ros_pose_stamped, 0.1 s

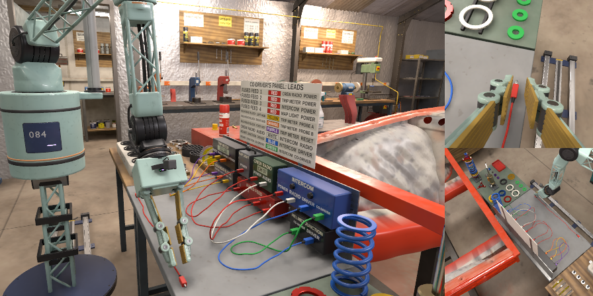R 873 313 69, 61 4 -79, 6 -100 -1, 22. Camera 1513 123 483, -88 42 -23, 42 91 1
pose: {position: {x: 0.8730, y: 0.3135, z: 0.0688}, orientation: {x: -0.947, y: -0.027, z: -0.320, w: 0.013}}
gripper: {position: 0.0220}

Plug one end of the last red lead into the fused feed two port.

pose: {position: {x: 0.8748, y: 0.3149, z: 0.0638}, orientation: {x: -0.945, y: -0.020, z: -0.327, w: 0.007}}
